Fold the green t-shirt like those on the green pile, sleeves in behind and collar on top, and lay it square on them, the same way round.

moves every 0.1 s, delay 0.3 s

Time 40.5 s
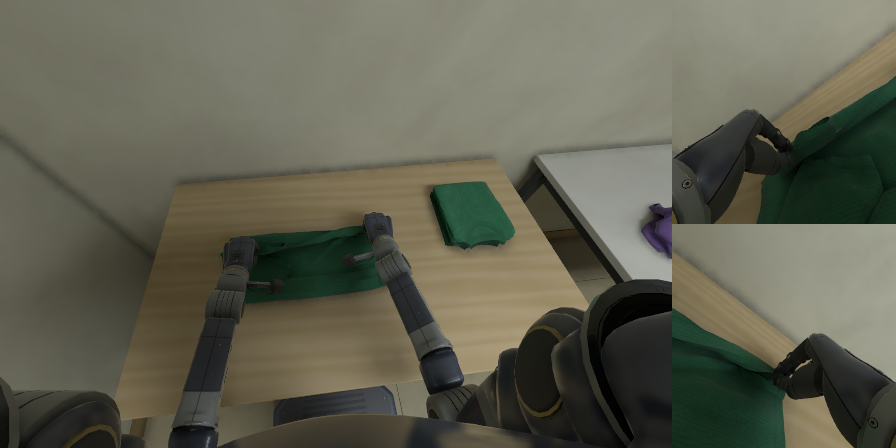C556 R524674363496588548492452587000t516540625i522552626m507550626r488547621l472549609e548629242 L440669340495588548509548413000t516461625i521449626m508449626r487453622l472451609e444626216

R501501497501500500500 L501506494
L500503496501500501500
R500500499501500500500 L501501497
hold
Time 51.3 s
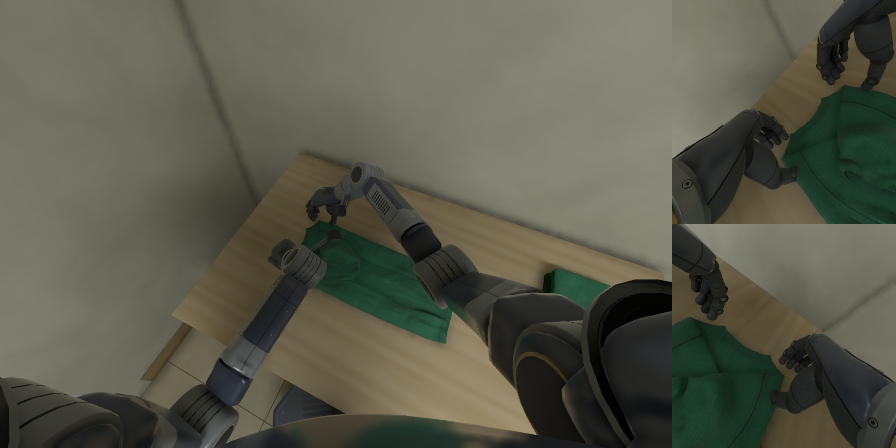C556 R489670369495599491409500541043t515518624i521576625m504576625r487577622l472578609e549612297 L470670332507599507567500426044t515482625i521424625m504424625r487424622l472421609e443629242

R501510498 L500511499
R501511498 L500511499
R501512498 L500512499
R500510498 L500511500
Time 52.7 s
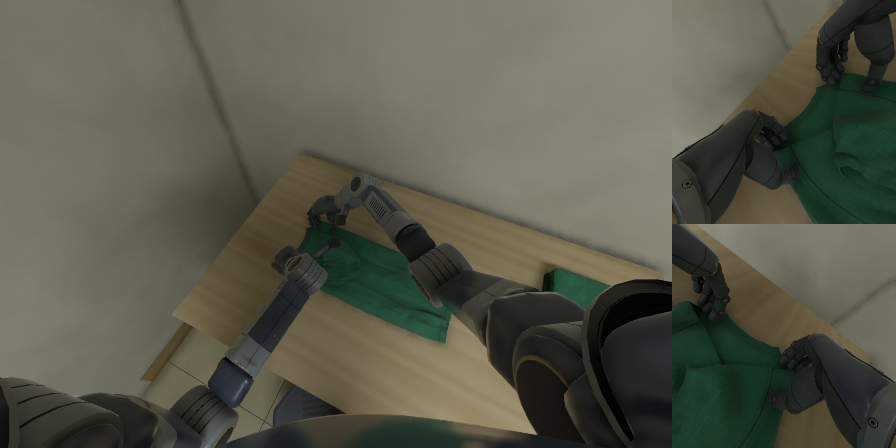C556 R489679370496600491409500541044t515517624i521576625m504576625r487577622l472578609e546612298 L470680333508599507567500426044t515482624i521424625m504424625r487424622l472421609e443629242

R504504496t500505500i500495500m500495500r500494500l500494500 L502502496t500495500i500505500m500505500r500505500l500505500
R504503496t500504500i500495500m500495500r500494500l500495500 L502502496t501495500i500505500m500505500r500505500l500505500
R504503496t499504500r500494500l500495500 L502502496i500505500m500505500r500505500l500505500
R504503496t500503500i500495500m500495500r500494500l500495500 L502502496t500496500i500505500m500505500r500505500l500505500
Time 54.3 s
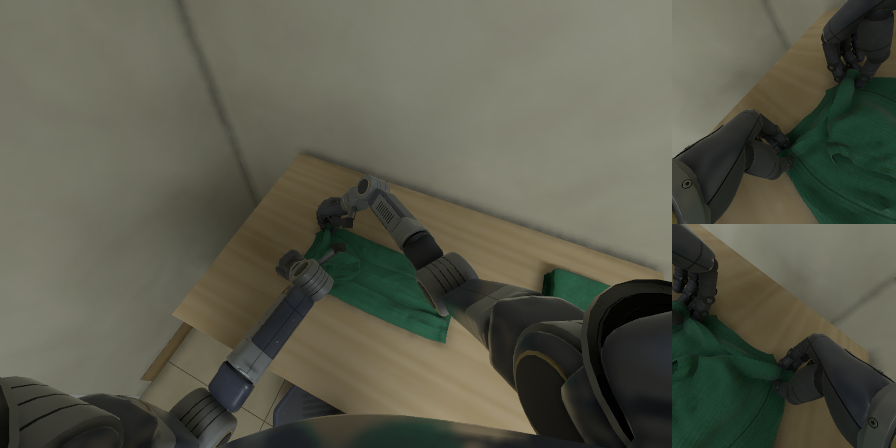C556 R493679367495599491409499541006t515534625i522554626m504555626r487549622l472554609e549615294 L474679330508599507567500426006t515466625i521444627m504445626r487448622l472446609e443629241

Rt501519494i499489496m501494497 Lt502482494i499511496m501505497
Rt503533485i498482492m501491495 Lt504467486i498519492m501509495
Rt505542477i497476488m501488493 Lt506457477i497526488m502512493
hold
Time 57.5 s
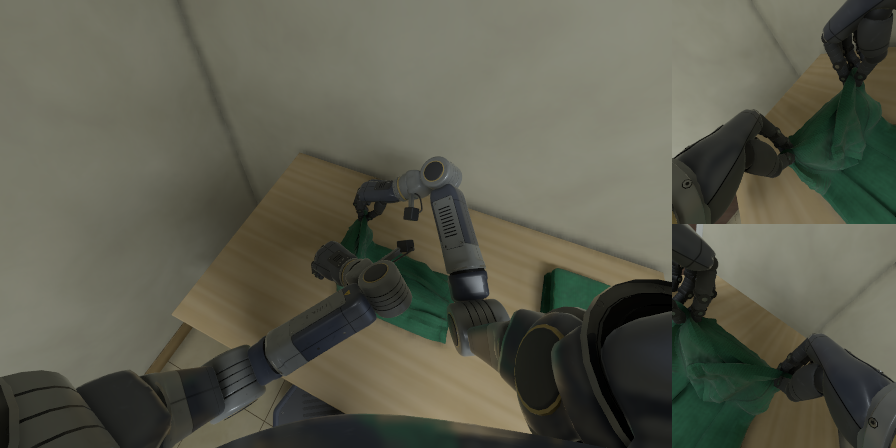C556 R520643354480598499410482540000t515538624i521550626m504549626r487547621l472549609e562623275 L500643316491599514565517426000t517463625i522447626m509448627r487453621l472451609e456626258

R513491493501500502500 L513491492e520497488
R510493494501500501500 L510494494501500502500e515497491
R507496495501500501500 L507496495e511498493
R504497497 L504497496e507498496
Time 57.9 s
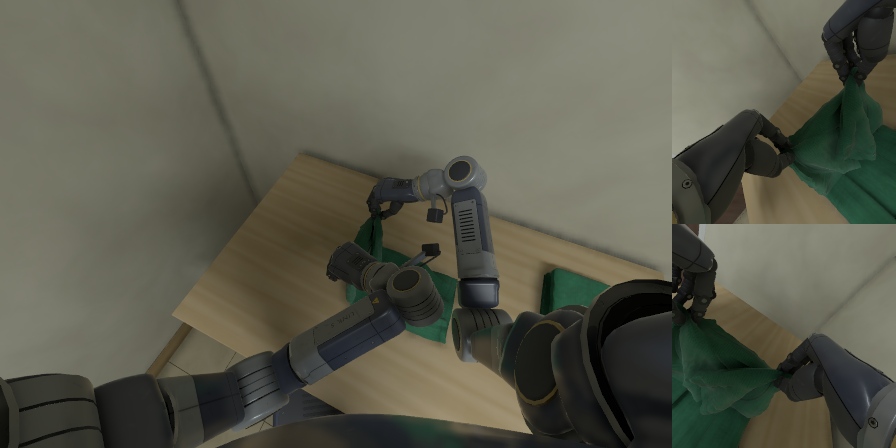C556 R526639351476597500411478540000t515538624i521550626m504549626r487547621l472549609e563624273 L506639313488598516565520427000t517463624i522447626m509448627r487453621l472451609e464625254

R503498498500500501500 L502498497e504499498
L501499498500500501500
hold
R499499499
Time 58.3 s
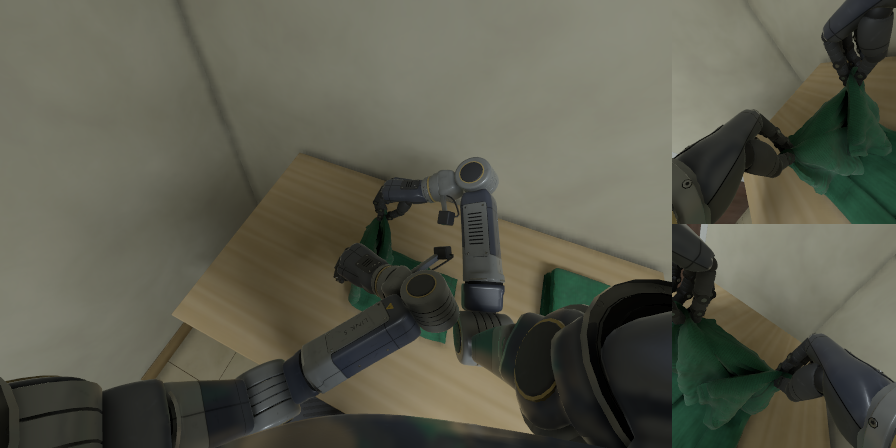C556 R529637349474597502411476539000t515538624i521550626m504549626r487547621l472549609e563624272 L509637312486598517565522427000t517462624i522447626m509448627r487453621l472451609e469624251

hold
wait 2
L498499499
R498499498
hold
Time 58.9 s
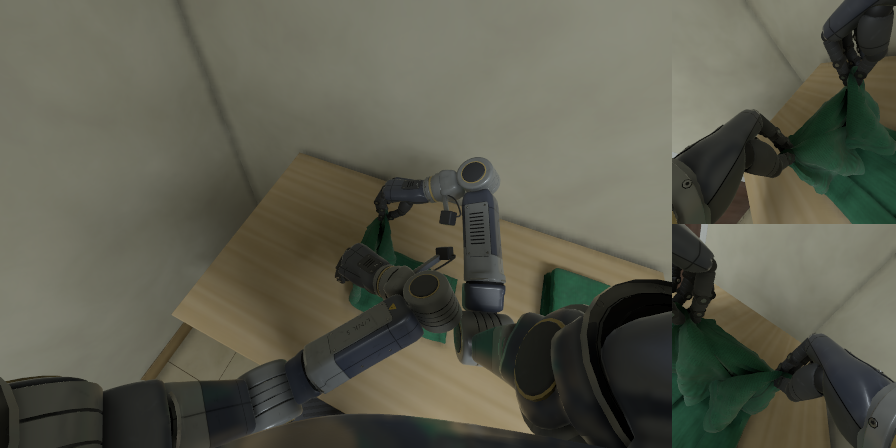C556 R529637349474597501411476540000t515538624i521550626m504549626r487547621l472549609e563624272 L510637311485597517565522427000t517462624i522447627m509448627r487453621l472451609e470624251

hold
L499500498
hold
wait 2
R499499500
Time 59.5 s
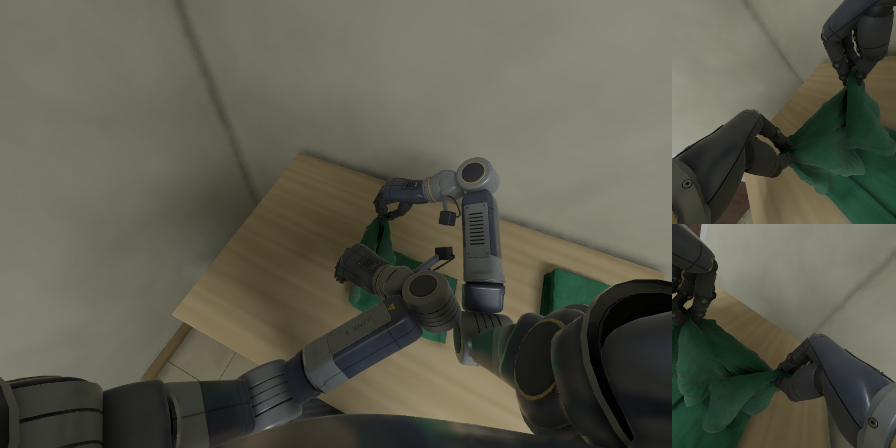C556 R529637349474597501411476540000t515538624i521550626m504549626r487547621l472549609e563624271 L509637311485597517565522427000t517462624i522447627m509448627r487453621l472451609e470624251

R498499500 L498499500 B500499500
R497499500 L497499500 B499499500
R497499500 L496500500 B498498500
R496499500 L496500500 B498497500
R495499500 L495499501 B498496500
R495499502 L494499502 B497495500
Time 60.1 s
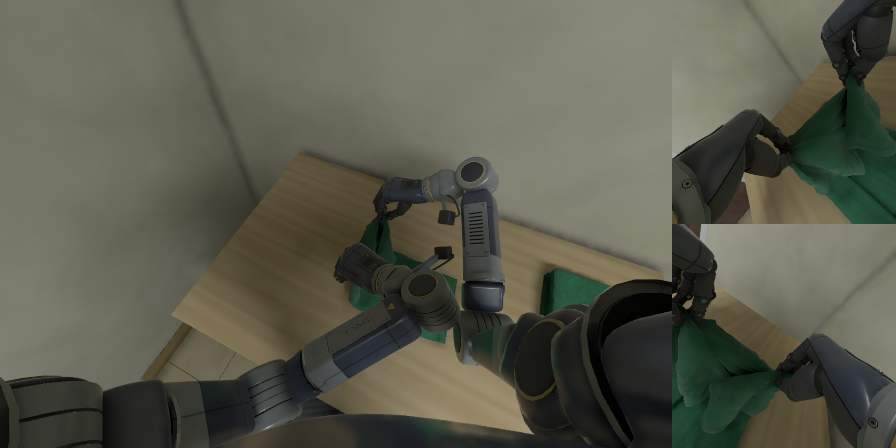C556 R529637349474597501411476540000t515538624i521550626m504549626r487547621l472549609e563624272 L509637312485598517565522427000t517462624i522447627m509448627r487453621l472451609e469624251

R494499503 L493500502 B496494500
R493499502 L493500501 B496494500
R492499501 L492499501 B496494500
R491499502 L491499503 B495493500
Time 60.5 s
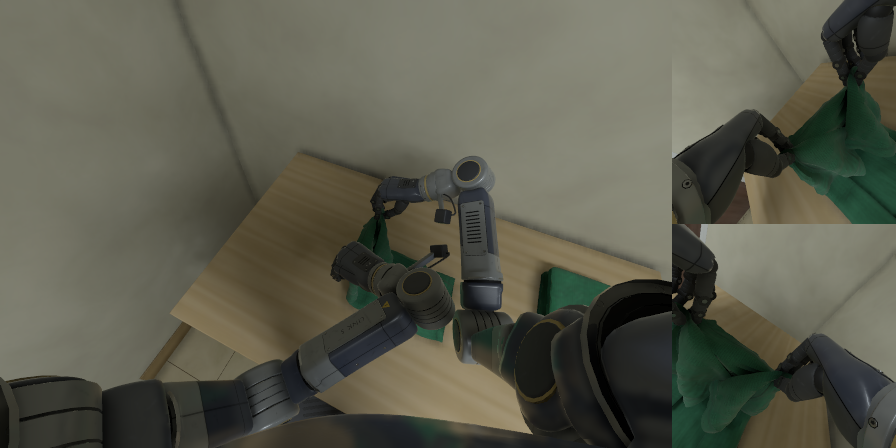C556 R527637350474597501411476540000t515538624i521550626m504549626r487547621l472549609e563624272 L507637313486598517565522427000t517462624i522447627m509448627r487453621l472451609e468624251

R490500504 L490499504 B494492500
R490500504 L490500503 B494491500
R490499504 L490500503 B494491500
R490499504 L489499504 B494490499
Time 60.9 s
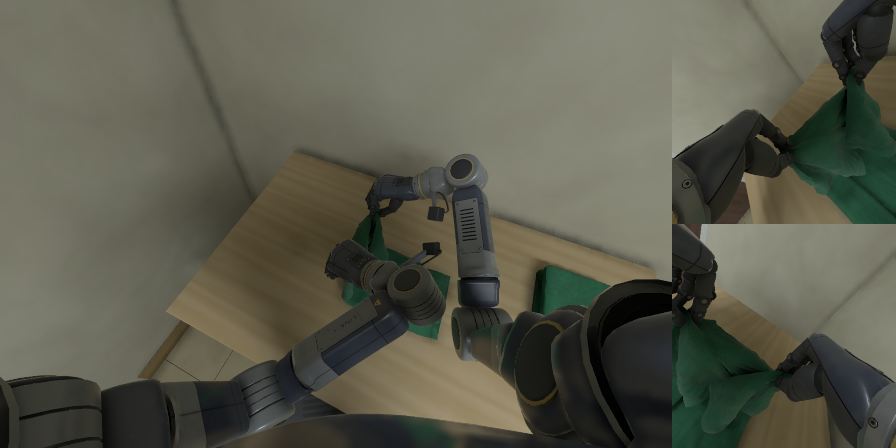C556 R524637352474597501411476540000t515538624i521550626m504549626r487547621l472549609e563624274 L504637314486598517565522427000t517462624i522447627m509448627r487453621l472451609e466625250

R488499504 L487499505 B494489499
R487499505 L487500505 B493489500
R487499506 L487500505 B492489500
R487499505 L486499504 B492488500
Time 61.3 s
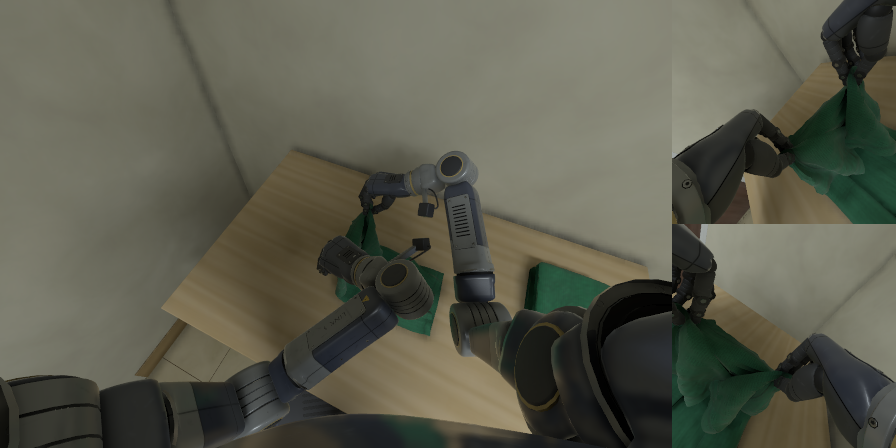C556 R519637354474597501411476539000t515538624i521550626m504549626r487547621l472549609e563623276 L499637317486598517565522427000t517462624i522447627m509448627r487453621l472451609e464626250

R486499504 L486499504 B492488500
R486500505 L486500506 B492488500
R486499507 L485500506 B492487500
R485499506 L485499506 B492486500
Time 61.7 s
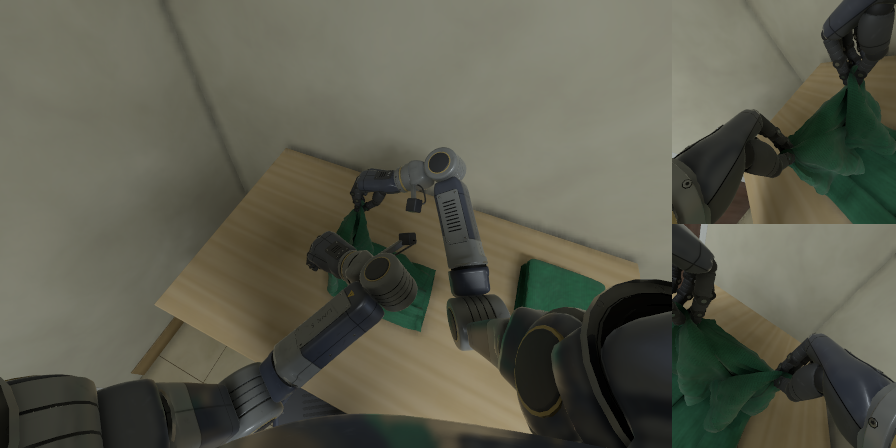C556 R514637357474597501411476540000t515538624i521550626m504549626r487547621l472549609e562622279 L494637319486598517565522427000t517462624i522447627m509448627r487453621l472451609e461627249

R485499506 L485499506 B491486500
R485499506 L485499506 B491487500
R485499506 L485500506 B491486500
R484499506 L484500506 B491486499
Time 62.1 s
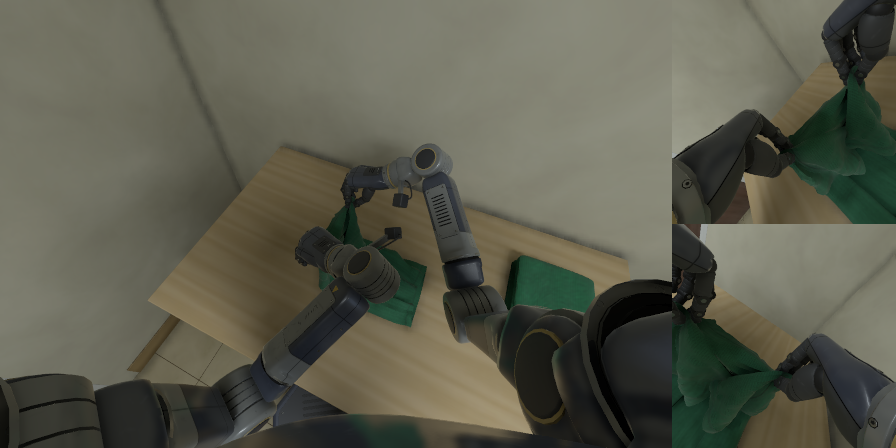C556 R507637360474597501411476539000t515538624i521550626m504549626r487547621l472549609e561620282 L487637323486598517565522427000t517462624i522447627m509448627r487453621l472451609e458627248

R484499507 L484499506 B490486499
R485500507 L484499506 B490486500
R484499506 L484500506 B491486500
R484499506 L484500506 B491486500
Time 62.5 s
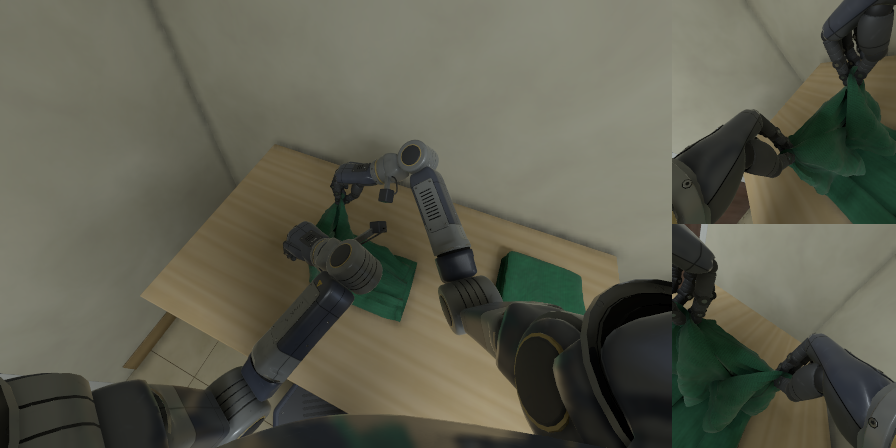C556 R501637363474597501411476539000t515538624i521550626m504549626r487547621l472549609e559619286 L481637326486598517565522427000t517462624i522447627m509448627r487453621l472451609e456628248

R484500507 L484500507 B491486500
R484499506 L484499506 B491486500
R485499506 L485499506 B491486500
R485499506e497492511 L485499506 B491486500
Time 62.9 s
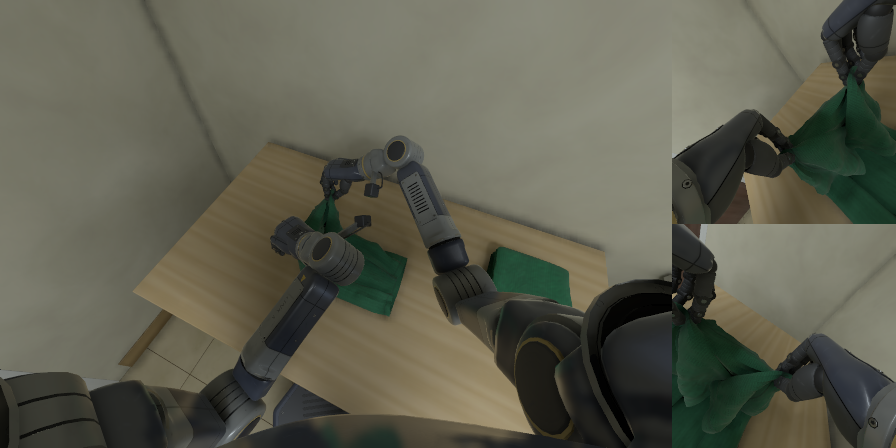C556 R494637367474597501411476540000t515538624i521550626m504549626r487547621l472549609e557617290 L474637329486598517565522427000t517462624i522447627m509448627r487453621l472451609e454628247

R486499506 L485499505501500500500 B491486500
R486499506 L486500505 B491487500
R486499505 L486500506 B492487500
R486499505 L486499506 B492487499
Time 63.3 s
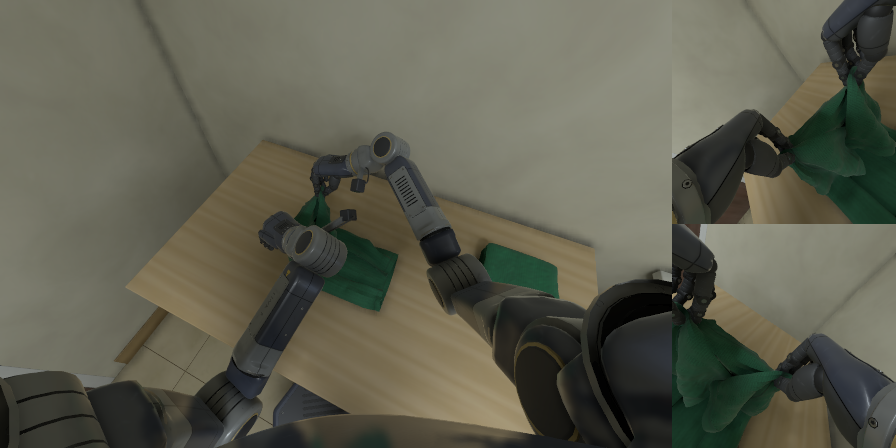C556 R487637371474597501411476539000t515538624i521550626m504549626r487547621l472549609e555613295 L467637333486598517565522427000t517462624i522447627m509448627r487453621l472451609e453629246

R487499506 L486499505 B492488499
R488499505 L487499505 B492489500
R488499505 L488499504 B493489500
R488499504 L488499504 B493489500
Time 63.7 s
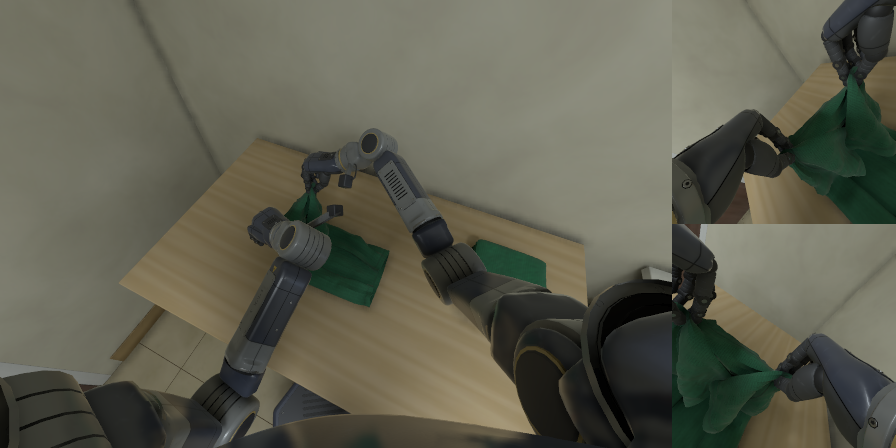C556 R481637373474597501411476539000t515538624i521550626m504549626r487547621l472549609e552611298 L462637336486597517565522427000t517462624i522447627m509448627r487453621l472451609e451629246

R489499504 L489500505 B493490500
R490500504 L490500504 B494490500
R490499504 L490499503 B495491500
R491499504 L491499503 B495491500
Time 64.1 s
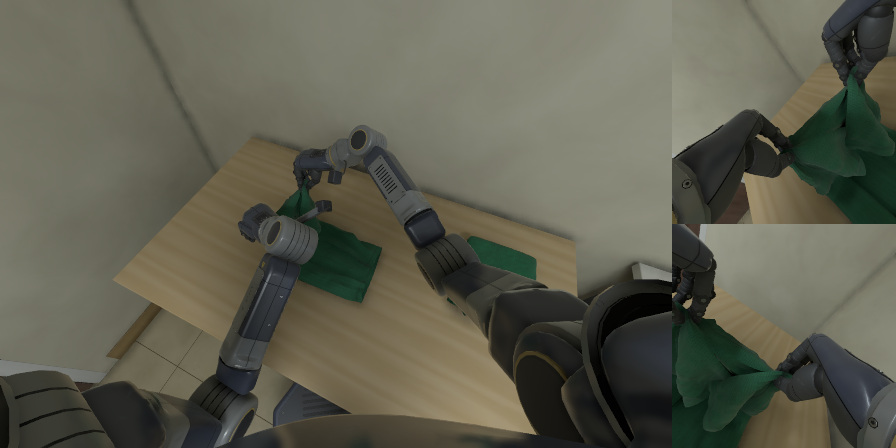C556 R476637376474597501411476539000t515538624i521550626m504549626r487547621l472549609e549608301 L456637339486597517565522427000t517462624i522447627m509448627r487453621l472451609e451629246

R492499503 L491499503 B494492500
R493499502 L492499503 B495493500
R493499501 L493499502 B496494500
R493499502 L493500502 B496494500
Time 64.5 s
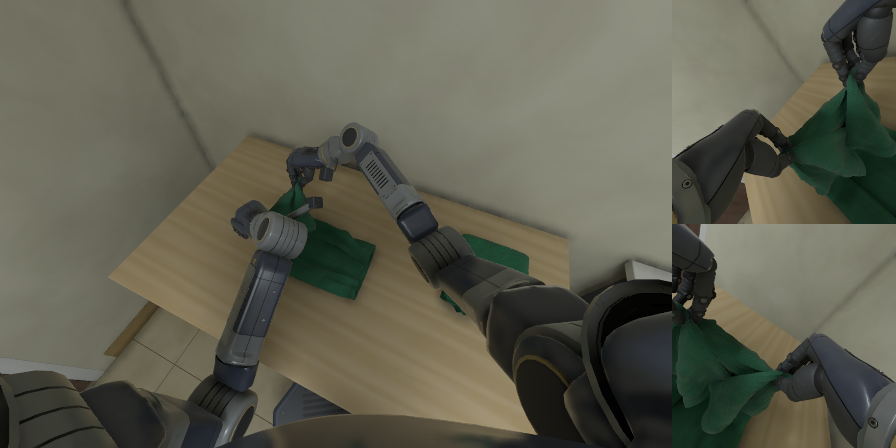C556 R472637378474597501411476539000t515538624i521550626m504549626r487547621l472549609e546606303 L452637340486597517565522427000t517462624i522447627m509448627r487453621l472451609e451629246

R494499503 L494500502 B496495500
R496499501 L496499501 B497496500
R497499500 L497499500 B498496500
R497499500 L497499500 B499497500
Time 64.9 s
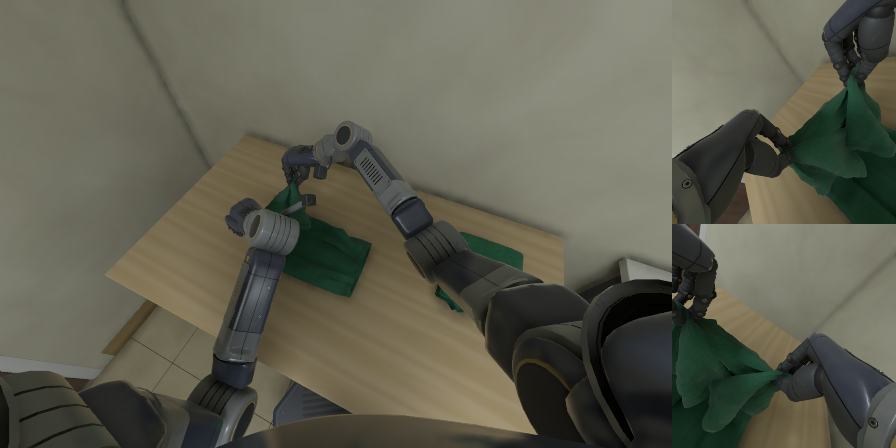C556 R468637380474597501411476540000t515538624i521550626m504549626r487547621l472549609e543604305 L448637342486597517565522427000t517462624i522447627m509448627r487453621l472451609e451629246

R498499500 L498499500 B499498500
R499499500 L498500500
R499499499
hold
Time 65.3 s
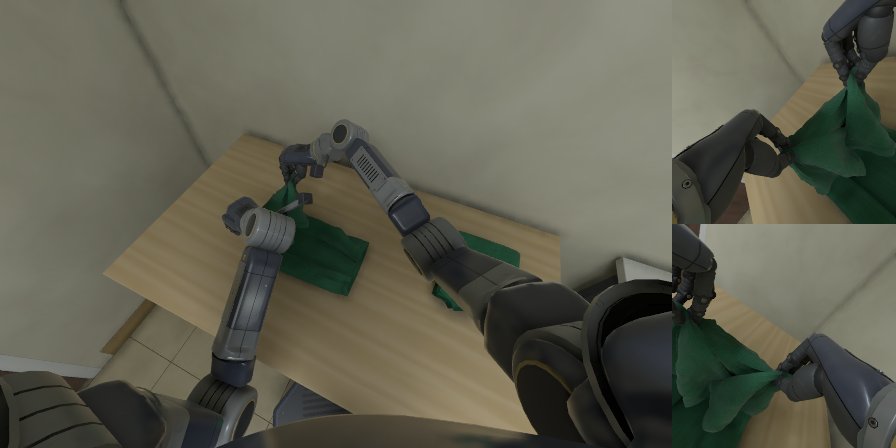C556 R467637381474597501411476540000t515538624i521550626m504549626r487547621l472549609e542603306 L447637343486597517565523427000t517462624i522447627m509448627r487453621l472451609e451629247

hold
hold
hold
hold
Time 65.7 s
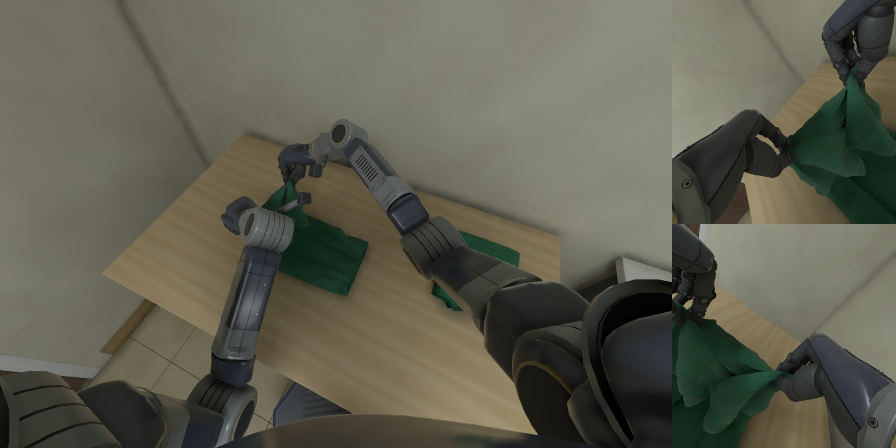C556 R466637381474597501411476540000t515538624i521550626m504549626r487547621l472549609e542603306 L447637343486597517565523427000t517462624i522447627m509448627r487453621l472451609e451629247

hold
R502499498 L503498498
R505498497500499500500 L506498497500499500500
R507498496 L508497496
R509497495501500501500 L509497495501500501500
R511497494501500502500 L510497494501500502500
R512497493501500502500 L512497493501500503500
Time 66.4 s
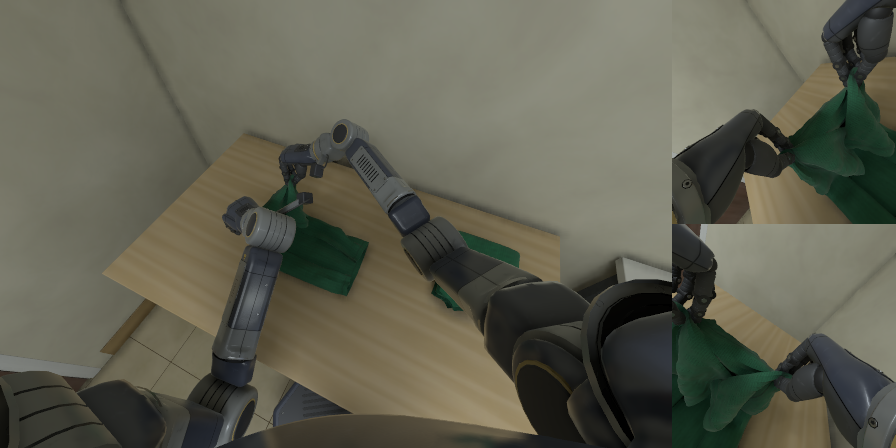C556 R467637380474597501411476539000t515538624i521550626m504549626r487547621l472549609e543603306 L448637343486597517565522428000t517462624i522447627m509448627r487453621l472451609e451629247

R514498492501500503500 L515498492501500503500
R517500492501500503500 L516500491501500503500
R519502491502500503500 L518502491501500503500
R520504490502500503500 L520505490501500503500
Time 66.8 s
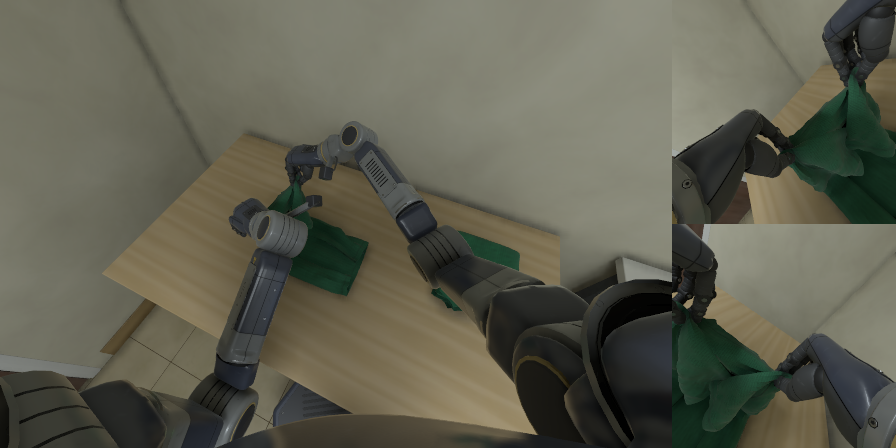C556 R472636378472596502412473538000t515538624i521550626m504549626r487547621l472549609e546607303 L452636341483597519565525428000t517462624i522447627m509448627r487453621l472451609e451629246

R521507489501500504500 L522507489502500503500
R522510489501499504500 L522510489502500504500
R523513488502499504500 L522514489502500504500
R523516488502500504500 L523516488502500504500
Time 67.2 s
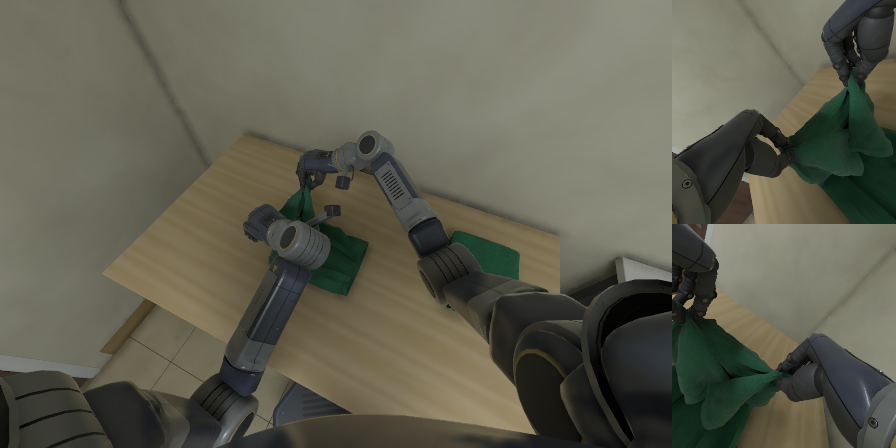C556 R479637375467594505413468538000t515538624i521550626m504549626r487547621l472549609e551613296 L460637337478596520563529429000t517462624i522447627m509447627r487453621l472451609e451629246

R523519488502500504500 L524519488501500504500
R523522488502500503500 L524522488501500504500
R523524489501500504500 L523524488502501503500
R523525489501500504500m501489493 L522524489502500503500
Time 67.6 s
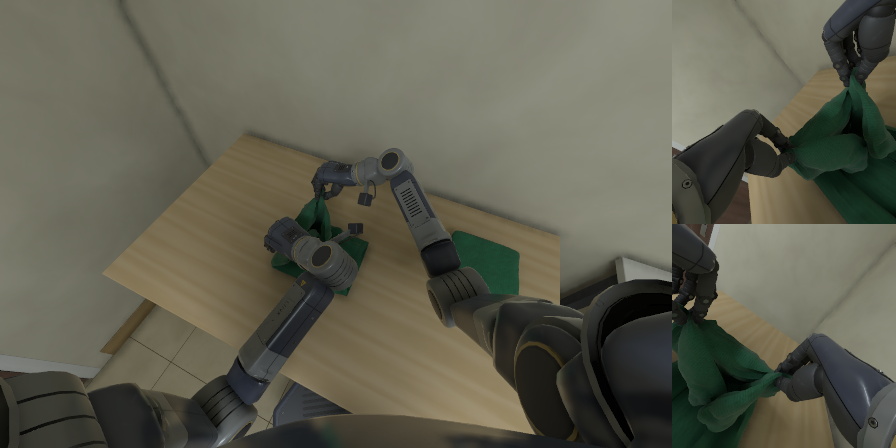C556 R489643370461592507415461536000t515538624i521550626m504549626r487547621l472549609e554619287 L470643332473593524561536430000t517462624i522447627m509447627r487453621l472451609e451629245

R521525489502500503500 L521525489501500503500
R520525490502500503500i497476487 L520525490501500503500
R518523491501500503500 L518524490501500503500
R517522491501500503500 L517522491501500503500t504460478
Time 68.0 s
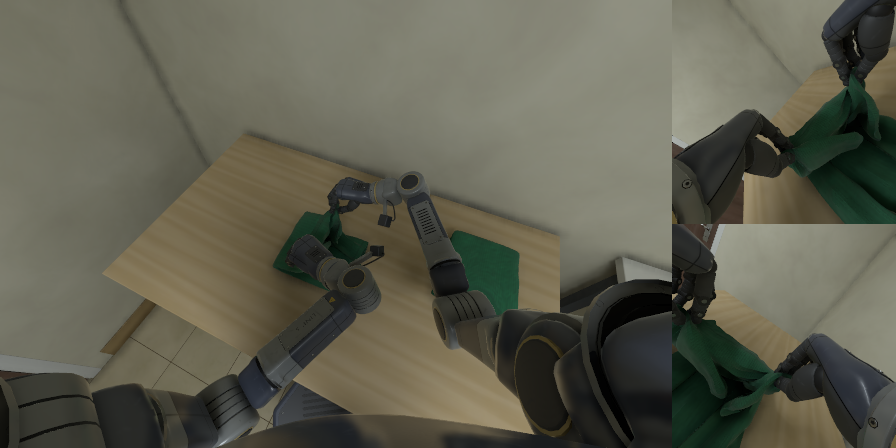C556 R499653365456589510418455535000t515538624i521550626m504549626r487547621l472549609e556623279 L480653328467591526559541431000t517462624i522446627m509447627r487453621l472451609e452629245

R514520492501500502500 L515520492501500502500
R512517493501500502500 L512517494501500502500
R510514494 L510514494
R508511495501500501500 L508511495500500501500
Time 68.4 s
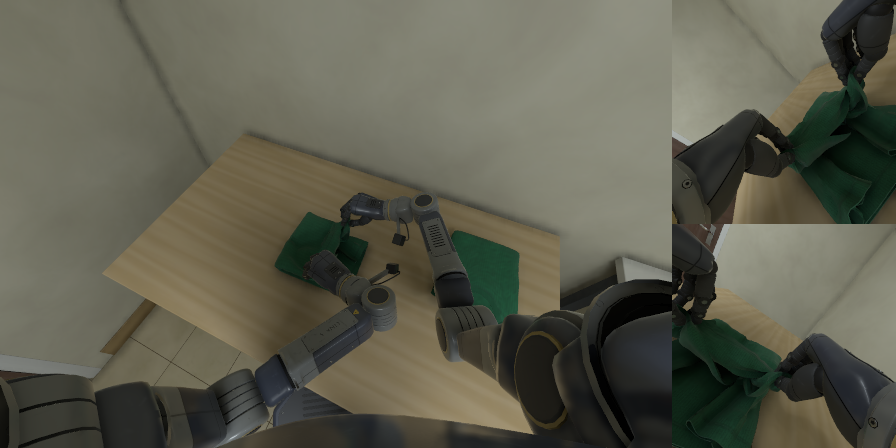C556 R507664361452587512420451534000t515539624i521551626m503549625r487547621l472549609e556625274 L488664324462588528557546432000t517462624i522446627m509447627r487453621l472451609e456628248

R505507497 L505507496
R503504498 L503504497
R501501499500500500500
hold
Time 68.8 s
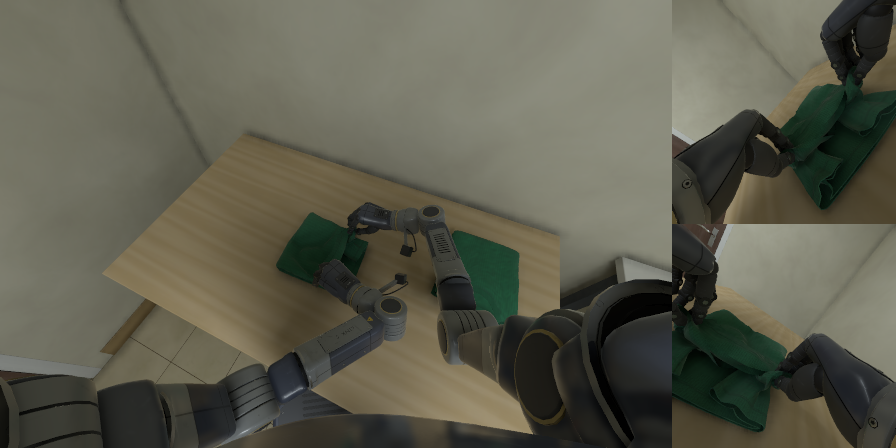C556 R512671359449585513421448533000t515539624i521551626m503549625r487547621l472549609e557625273 L493671322460587529556548432000t517462624i522446627m509447627r487453621l472451609e461627250

L499500499501500500500
hold
hold
hold
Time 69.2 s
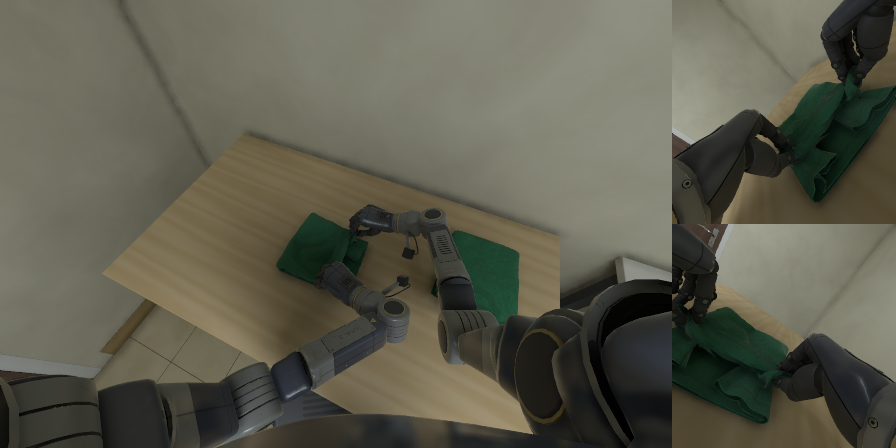C556 R513672359449585513422448533000t515539624i521551626m503549625r487547621l472549609e557625273 L494672321460587529556548432000t517462624i522446627m509447627r487453621l472451609e462626250

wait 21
R499499499500500499500t505538479i497476488m502490494 L499499499t504461478i497524488
R499498499499500498500t503526488i498486494m501499498r499508502l498507502 L499498499499500498500t502473487i498515494m496507495r500492502l498493502
R499497499499500497500t501497499i500514502m501518501r499521502l497519503 L499497499498500497500t499501498i500492499m496489499r499482502l497480503
R499496500499500496500t500473501i500528500m500531501r500533501l499532501 L499497499498500496500t498525501i500477500m498471500r500468502l499467501
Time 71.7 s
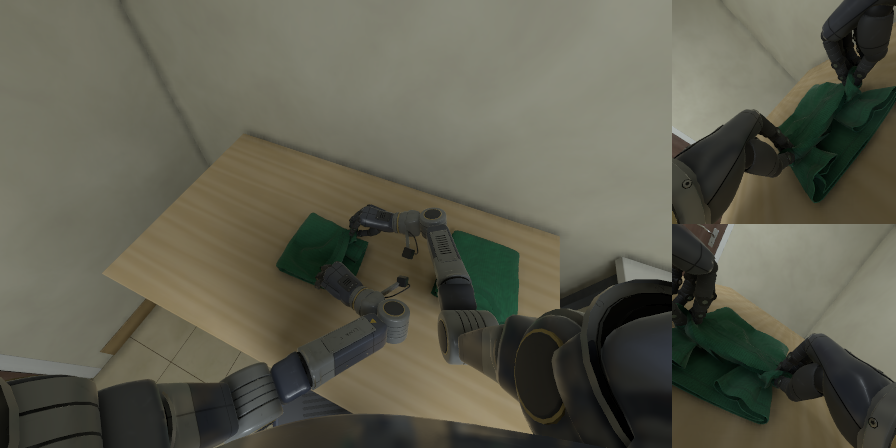C556 R513672359449585513421448533000t515539624i521551626m502549625r487547621l472549609e557625273 L494672321460587529556549432000t517462624i522446627m509447627r487453621l472451609e462626250

R499497499498500495500t502466501i502530499m502528500r500528499l502526499 L498497500498500495500t499532501i499474499m498469499r500473500l501472499
R498497499497500494500i501520498m502517499r502515499l502517498 L499497500498500494500t499531500i499477498r502483498
R497498499497500493500t500487500i500511499m502510499r501509499l502510498 L499497500497500493500t500513499i499487498m498492498r501491498l502491498
R497497500496500492500t500498500 L497498501496500491500i500495499r501494499l502495499
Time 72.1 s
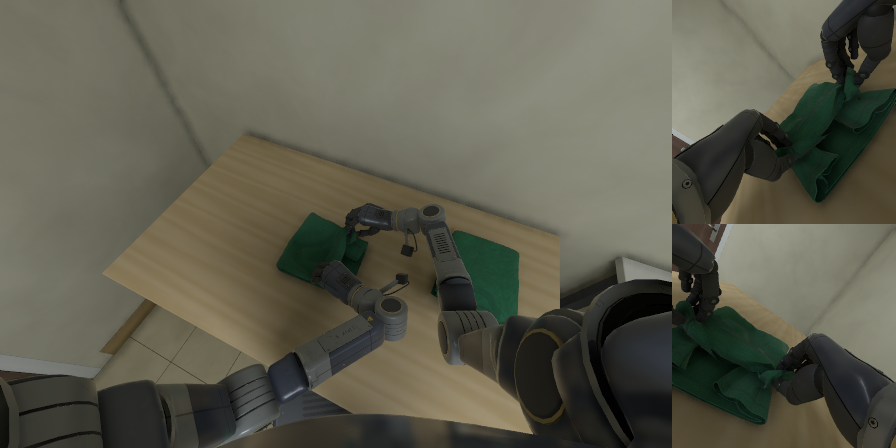C556 R513671359453588511419453535026t515529624i520568627m502570626r486571623l469573612e557625272 L494671321464589527558544431025t515472624i522433627m506430627r486430624l469427612e460627249

R496498499495500489500t500501500i500503500m500503500 L496499501495500489500t500499500
R494498499495500487500 L496499502495500488500
R493498499494500487500 L496499503494500487500
R494498499494500486500 L496498503494500486500
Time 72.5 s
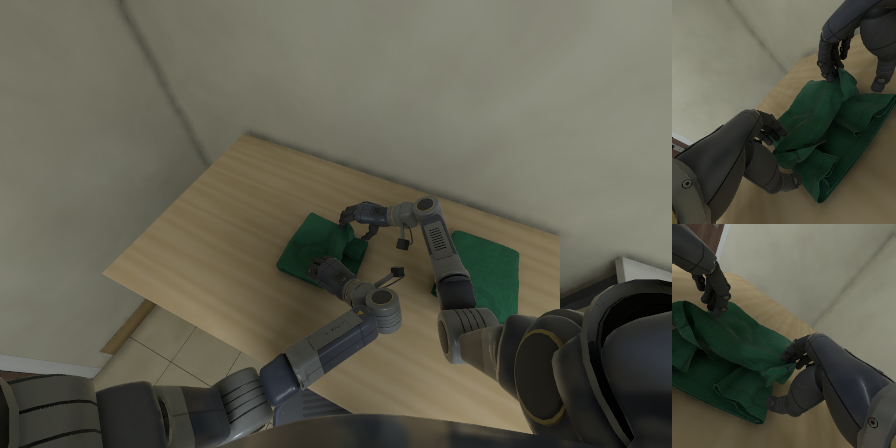C556 R513670359464593506414464537061t515508625i521584626m504584625r488584622l472587610e557625273 L493670322476595522563532429062t515492624i521415625m504415625r488416622l472413610e457627248

R495499498494500487500 L496499502495500487500
R496499498495500489500e503494513 L497499501495500489500
R497500498496500490500 L498500501496500490500
R498500499496500491500 L499501501496500491500
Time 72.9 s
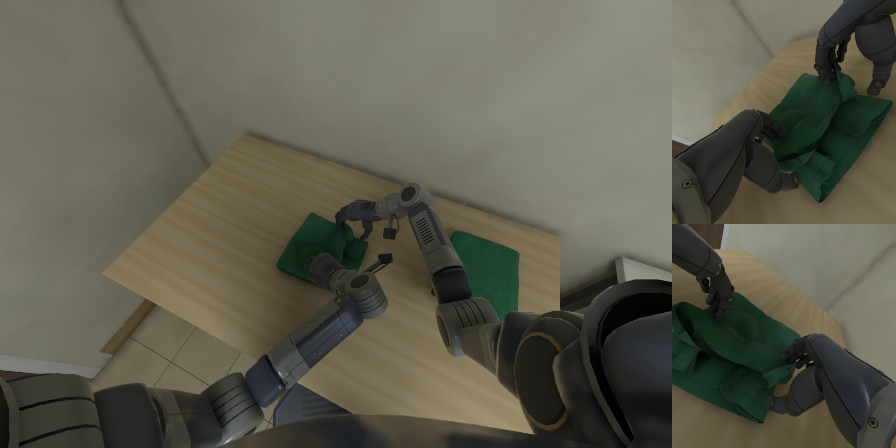C556 R511670358486599495409489540060t515509625i521585625m504584625r488585622l472587609e557623278 L493670323497599512567510427061t515491624i521415625m504415625r488415622l473413610e453629245

R498502498496500491500 L499503500496500491500
R499503498497500492500 L499503500497500492500
R499503497497500494500 L500503500498500494500
R500502498498500496500 L501502499498500496500
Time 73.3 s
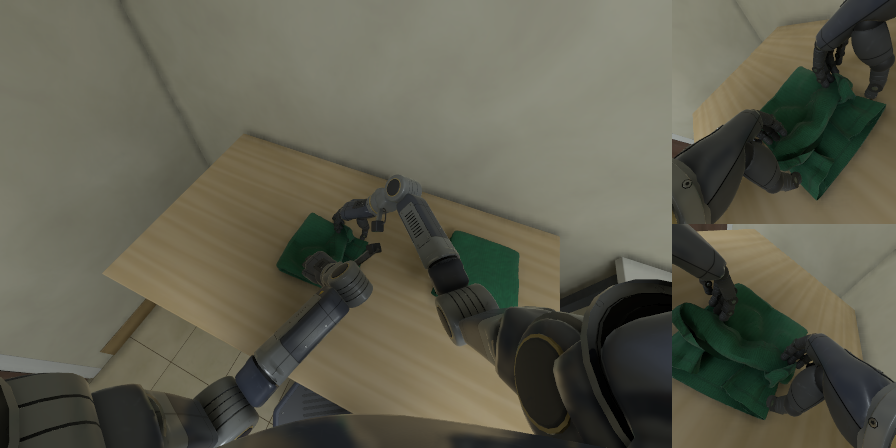C556 R510671358499599489408503540060t515509625i521585625m504584625r488585622l472587609e558621282 L493671323510599505568497427061t515491624i521415625m504415625r488415622l473413610e451629244

R501502498 L502502498
R503501497 L503501497
R506501496 L506501496
R508500495 L508500496
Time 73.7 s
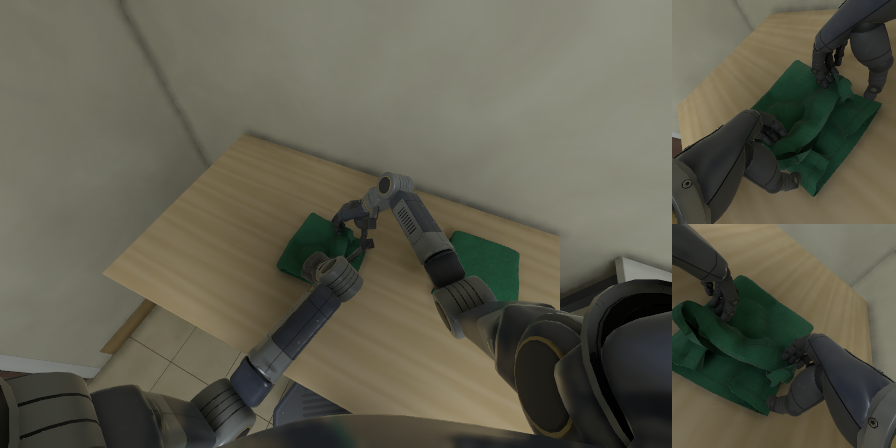C556 R511672357507599486409512540060t515509625i521585625m504584625r488585622l472587609e557620284 L493672323518598502567489427061t515491624i521415625m504415625r488415622l473413610e450629243

R509500495 L510500495
R511500494 L511500494
R513501493 L512501493
R514501493 L514501492
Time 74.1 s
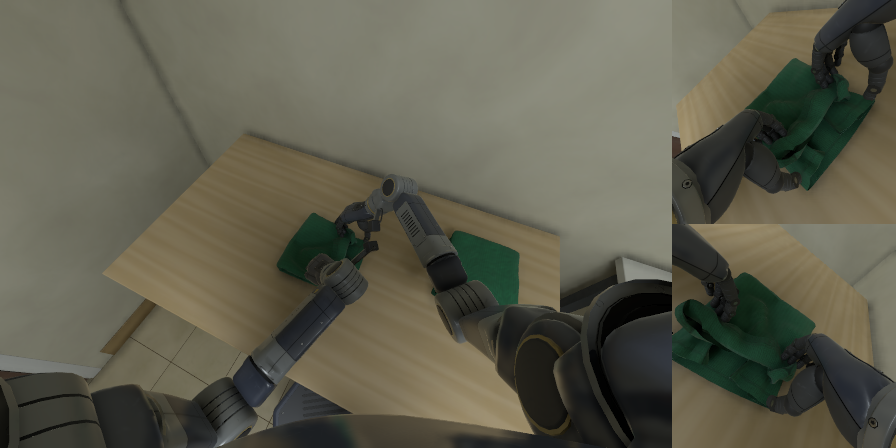C556 R513673356507599486409512540060t515509625i521585625m504584625r488585622l472587609e558621283 L496673322518598502567489427061t515491624i521415625m504415625r488415622l473413610e451629244

R514500492i500499500 L515500492
R515500492 L515500492
R515500492 L516500492
R515500492 L516500492
